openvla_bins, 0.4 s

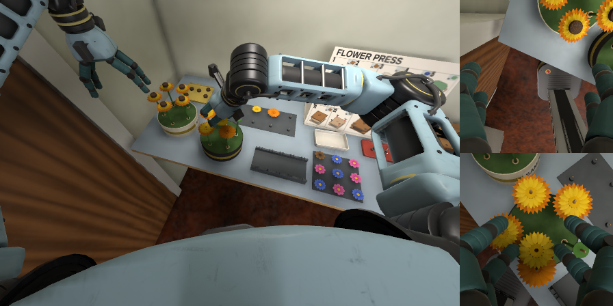R -34 -121 480, -30 9 95, 80 -51 30, 57, tips 19 -37 131, 19 37 131, -19 28 132, -19 -28 132. L -299 -183 420, 0 51 86, 99 -12 7, 112, tips 19 66 131, 19 -66 131, -19 -66 131, -19 66 131. Base. Camera 550, 0 -51 -86

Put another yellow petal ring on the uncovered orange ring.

137 142 125 128 128 128 131 128 128 128 128 128 128 128 128 128 128 128 128 128 128 128 128 128 128 255 128 128 128 128 128 128 128 128 128 128 128 128 128 128 128
